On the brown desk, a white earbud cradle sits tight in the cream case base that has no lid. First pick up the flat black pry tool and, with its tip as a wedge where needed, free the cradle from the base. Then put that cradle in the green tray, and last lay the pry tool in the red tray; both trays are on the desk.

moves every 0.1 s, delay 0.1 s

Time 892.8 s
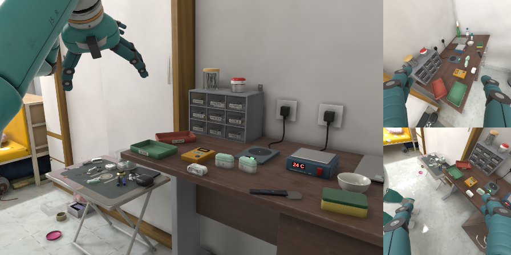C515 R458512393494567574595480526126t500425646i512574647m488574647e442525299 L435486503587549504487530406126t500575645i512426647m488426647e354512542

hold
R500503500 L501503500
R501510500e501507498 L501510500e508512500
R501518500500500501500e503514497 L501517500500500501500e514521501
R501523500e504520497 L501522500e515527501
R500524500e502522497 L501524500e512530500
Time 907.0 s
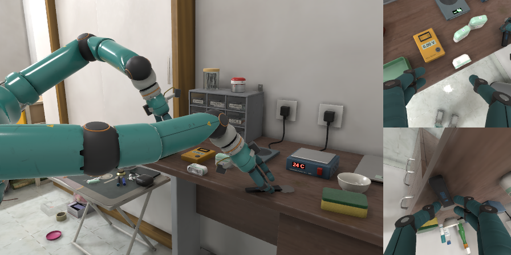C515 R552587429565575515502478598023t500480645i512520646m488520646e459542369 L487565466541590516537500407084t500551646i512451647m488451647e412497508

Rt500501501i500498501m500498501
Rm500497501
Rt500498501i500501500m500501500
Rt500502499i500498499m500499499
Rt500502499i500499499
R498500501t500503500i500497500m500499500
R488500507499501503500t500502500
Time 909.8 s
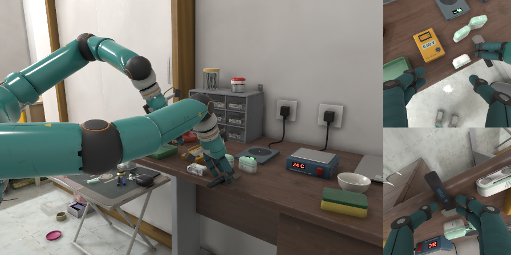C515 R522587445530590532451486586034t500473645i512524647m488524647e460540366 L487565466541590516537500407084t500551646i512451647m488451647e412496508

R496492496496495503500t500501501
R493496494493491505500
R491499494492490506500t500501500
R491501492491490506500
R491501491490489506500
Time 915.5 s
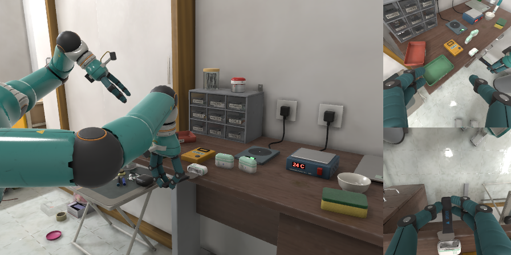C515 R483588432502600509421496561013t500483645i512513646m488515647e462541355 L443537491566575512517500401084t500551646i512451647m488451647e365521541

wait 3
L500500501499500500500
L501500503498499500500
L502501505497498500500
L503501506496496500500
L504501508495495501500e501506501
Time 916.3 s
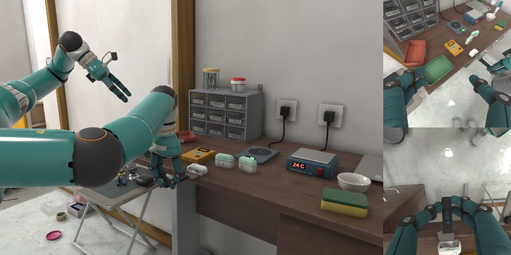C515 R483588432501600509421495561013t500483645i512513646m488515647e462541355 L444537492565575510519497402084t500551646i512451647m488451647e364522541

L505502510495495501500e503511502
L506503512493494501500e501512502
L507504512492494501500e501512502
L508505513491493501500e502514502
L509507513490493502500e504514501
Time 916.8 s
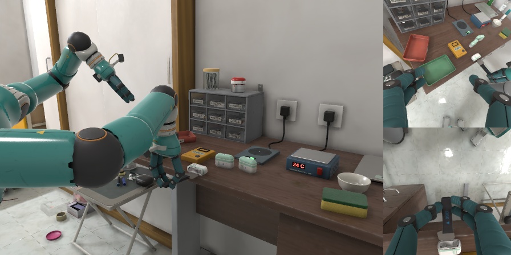C515 R483588432502600509421495561013t500483645i512513646m488515647e462541355 L447539498563577507530485406084t500551646i512451647m488451647e365528542

L510509513489492503500e507516501
Re500499500 L512510512489492503500e509518501
Re500498500 L514513511488493503500e510520500
L515515509488493504500e512521500
L516517507487493505500e514520499
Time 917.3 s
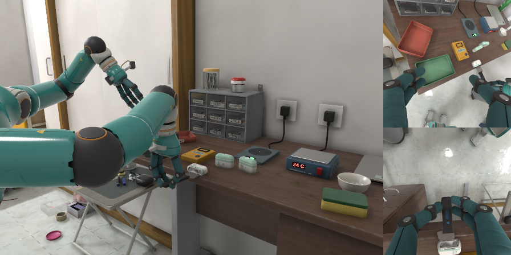C515 R483588432502600509421496561013t500483645i512513646m488515647e462541355 L453545504558582499544467416084t500551646i512451647m488451647e368537542

L518518503487494505500e518519497
L520519499488495506500e520520497
L522521495488496507500e524519495
L524521491488496507500e527518493
L524520487490497508500e531515491
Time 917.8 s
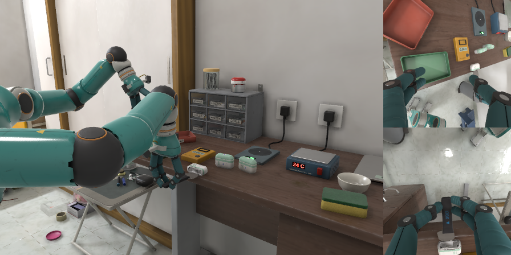C515 R483588432502600509421495561013t500483645i512513646m488515647e462541355 L464556504548586484557455431084t500551646i512451647m488451647e379547541

L524521482491498508500e531512490
L525520477492499509500e533510488
L525518475494500509500
L525516472496500509500
L523514470498500509500e535499483
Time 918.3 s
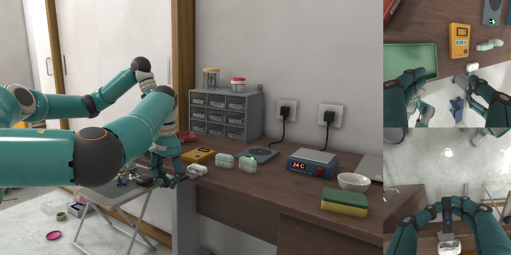C515 R483588432502600509421495561013t500483645i512513646m488515647e462541355 L477567492533590472566456439084t500551646i512451647m488451647e398553534

L522512468499501508500e534494482
L521510468501501508500e533491481
L519507469503501507500e534487479
L518505470505501507500e530486479
L516503472506501506500e529483478
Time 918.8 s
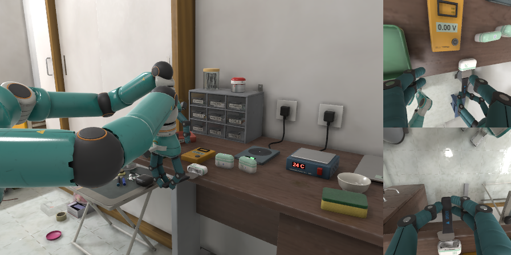C515 R483588432501600509421495561013t500483645i512513646m488515647e462541355 L489572475518595473571469437084t500551646i512451647m488451647e417550524

L514501475507500505500e526481478
L513498478508500504500e523480478
L512496482509499502500e521478479
L512495485510499501500e518477480
L511493487509499501500e515479480
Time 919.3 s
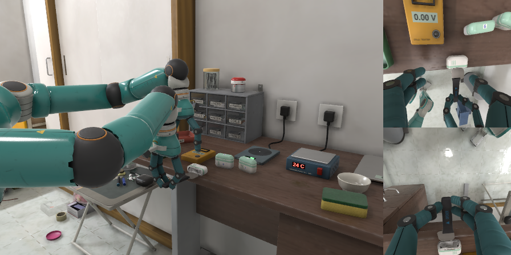C515 R483588432501600509421495561013t500483645i512513646m488515647e462541355 L495572464510599486574483434084t500551646i512451647m488451647e431539511

L510491490509498500500e513479481
L509491492509497500500e511479482
L508492495509497500500e508480484
Rt500525488i500479490m500478489 L507490497508498499500e506480486
L506490497507498498500e505485488
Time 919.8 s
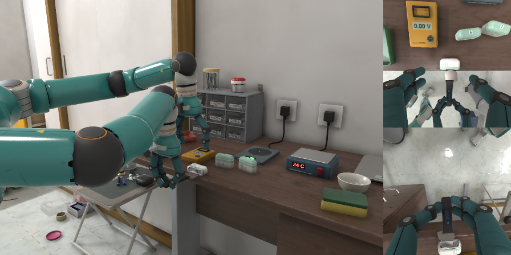C515 R483588432501600509421495561013t500483645i512513646m488515647e462541355 L501567459509599506576497436084t500551646i512451647m488451647e438527501

L505491498506498498500e504487490
L504493499505498499500e503488491
L504493500504499499500
L502495500503499499500
L501498500502499499500
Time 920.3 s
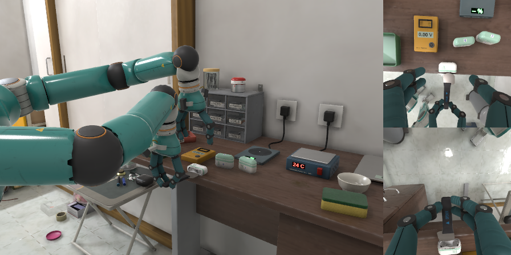C515 R483588432501600509421495561013t500483645i512513646m488514646e462540355 L504563459511598516578501438084t500551646i512451647m488451647e440520495

L501499500
hold
hold
hold
L501515501498500502500
L502529502496500503500
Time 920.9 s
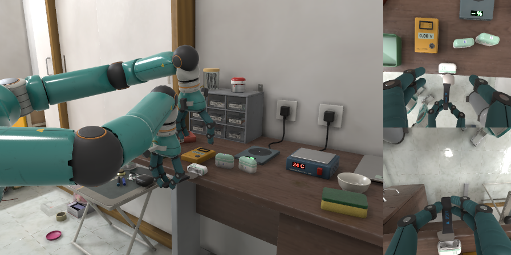C515 R483588432501600509421495561013t500483645i512513646m488514646e462541355 L504563458512598517579501438084t500551646i512451647m488451647e440520495

L502535502495500504500
L502534502495500504500
L501531502496500503500
L501527502497500502500
L501520501
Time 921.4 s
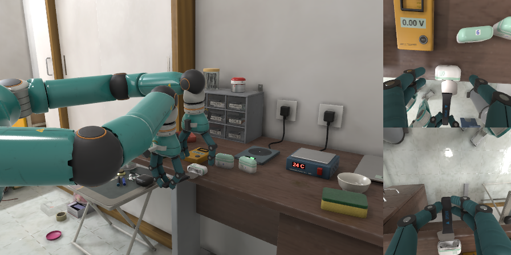C515 R483588432501600509421495561013t500483645i512513646m488514646e462541355 L505581460505599509579502438084t500551646i512451647m488451647e441529496

L500513500499500500500
L500510500
L500510500
L500506500
L500502500
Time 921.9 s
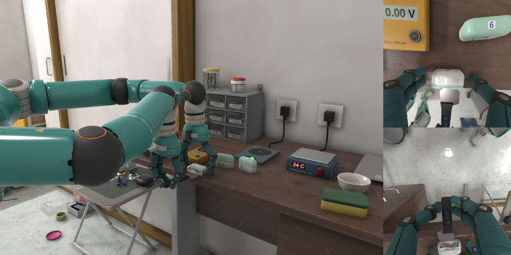C515 R483588432501600509421495561013t500483645i512513646m488514646e462541355 L505588460504600508579501438084t500551646i512451647m488450646e440533497

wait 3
Lm500499500
hold
hold
L500499500
L501498499t500495500i500504500m500504500
L501498499i500505500m500505500
Li500505500m500505500
L500499500t500498500i500505500m500505500
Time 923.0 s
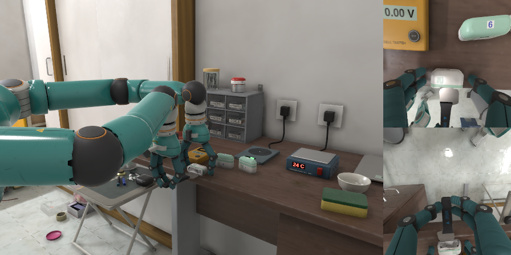C515 R483588432501600509421495561013t500483645i512513646m488514646e462541355 L505588459504600508579501438078t500548646i512453647m488453646e441533497

Lt500498500i500505500m500505500
Li500505500m500505500
Lt500497500i500505500m500505500
Lt500496500i500505500m500505500
Lt500495500i500505500m500505500
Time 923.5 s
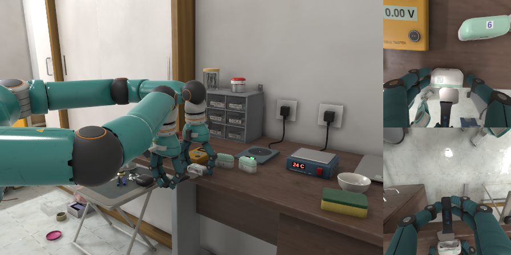C515 R483588432501600509421495561013t500483645i512513646m488514646e462541355 L505587459504600508579501438068t500545646i512460647m488460646e441533497

Lt500495500i500505500m500505500
Lt500495500i500505500m500505500
Lt500495500i500505500m500505500
Li500503500m500503500
Lt500484497i500511498m500511498
Lt500474493i500519495m500519495
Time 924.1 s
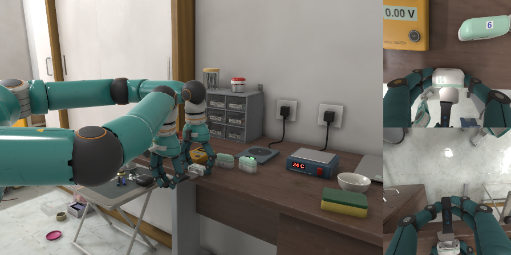C515 R483588432501600509421495561013t500483645i512513646m488514646e462541355 L505587459505600508579501438057t500540646i512466647m488465647e441533497

Lt500471491i500522494m500522494
Lt500470491i500524494m500524494
L500502500t500471492
L500503500
hold
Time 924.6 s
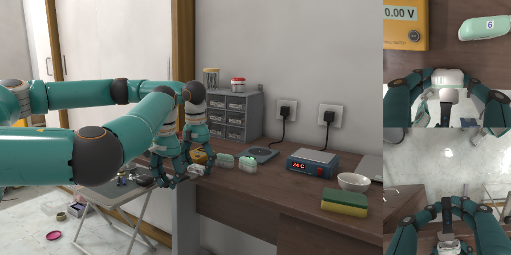C515 R483588432502600509421495561013t500483645i512513646m488514646e462541355 L505588459505600508579501438054t500537645i512467646m488466646e441533497

hold
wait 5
R502502500500498499500
R503504500501496499500
R503505500501496499500
R503505501
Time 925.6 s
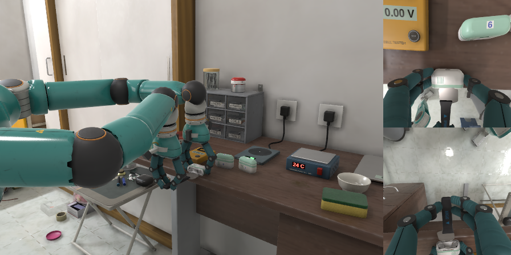C515 R484589432502599510419496558013t500483645i512513646m488514646e462541355 L505588459504600508579501438054t500537645i512467646m488466646e441533497

R502503503
R502501503501500500500
R503500503
R503500504
R503500505
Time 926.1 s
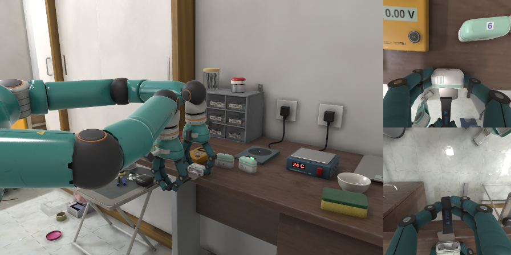C515 R485590433502599511418496557013t500483645i512513646m488514646e462542356 L505588460505600508579501439054t500537645i512467646m488466646e441533497

R503500505
hold
hold
L498503497
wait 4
R502500503502500498500
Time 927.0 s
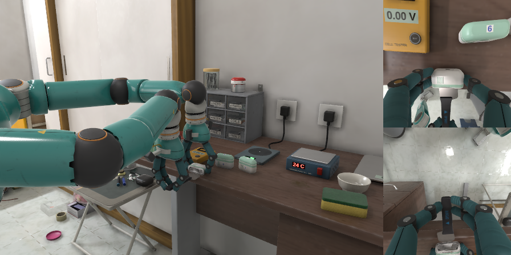C515 R485591434502599511418496557013t500483645i512513646m488514646e462542357 L505587460505600508579501439054t500537645i512467646m488466646e441533497

R502502502503500497500 L498504497
R502503502504500497500
R502503502504500498500
R501502502503500498500
R502501502502500498500
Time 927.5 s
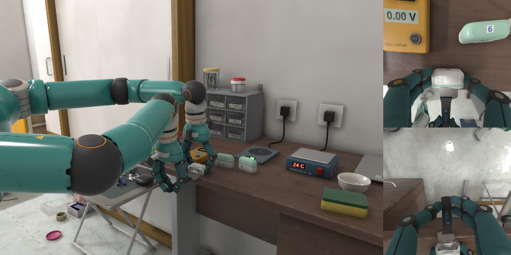C515 R485592434505599515418496556013t500483645i512513646m488514646e462544354 L505588460505600508579501439054t500537645i512467646m488466646e440533497

R502501502502500499500
R502501502502500499500
R501501501502501499500
R500502501502501499500
R500502501502500499500
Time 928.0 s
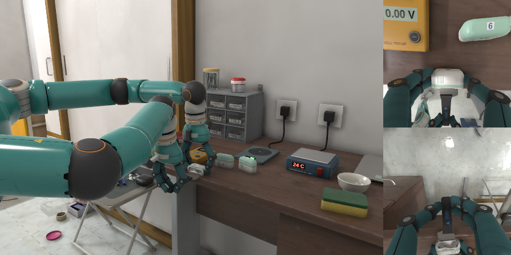C515 R486593435508598519418496557013t500483645i512513646m488514646e462545352 L505588460505600508579501438054t500537645i512467646m488466646e441533497

hold
R501501499501500499500
R501501499501500498500
R500502500502500499500
R500502500502500499500
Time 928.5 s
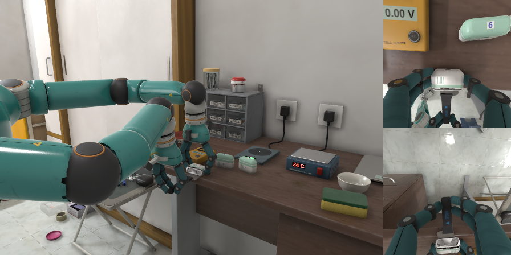C515 R486593435510597521417496556013t500483645i512513646m488514646e462546350 L505588459505600508579501438054t500537645i512467646m488466646e441533497

hold
R500502500501500499500
R500502500502500499500
R500502500
R501501500501500499500
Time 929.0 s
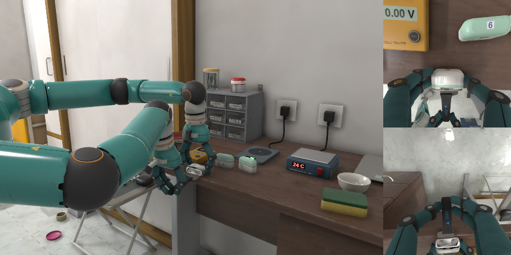C515 R486594435512596524417496556013t500483645i512513646m488514646e462547348 L505588459505600508579501438054t500537645i512467646m488466646e441533497

R501501500501500499500
R500501500501500499500
hold
hold
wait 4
R501496500497500503500 L500502500
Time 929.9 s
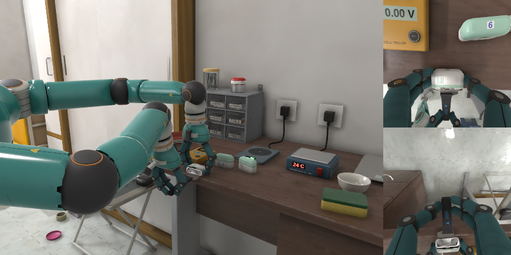C515 R486595435513596525417496556013t500483645i512513646m488514646e462548347 L505588459505600508579501438054t500537645i512467646m488466646e441533497

R501492501493500505500 L500501501
R501490502492500506500 L501500502
R500492501493500505500 L502500503
R500494500495500504500 L504500504
R501497500497500502500 L504500505
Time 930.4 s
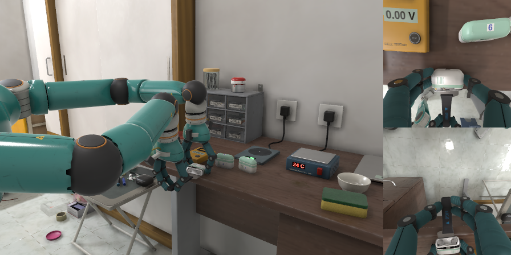C515 R486591435505599515418496557013t500483645i512513646m488514646e462543355 L505588460504600508579501438053t500537645i512467646m488466646e441533497

R501498501498500501500 L504500506
R501498501498500501500 L505499507
R501498501 L505499507
R501498501499500501500 L504500505
L503500503
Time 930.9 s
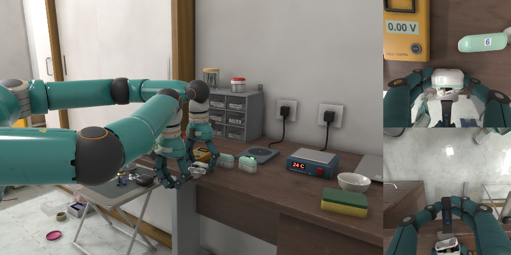C515 R486590435502599511418496557013t500483645i512513646m488514646e462541358 L508587464504600507579501438054t500537645i512467646m488466646e441533496

hold
hold
hold
hold
hold
